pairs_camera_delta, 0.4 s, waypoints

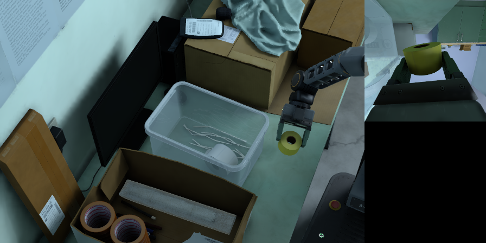R 343 57 1878, -27 95 -18, 96 26 -7, 69. Camera 1677, -5 -61 -79

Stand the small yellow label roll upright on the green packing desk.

position x=+4 y=+36 z=+68 rotation rx=-6.4 ry=+6.7 rz=+1.2 grip=-3
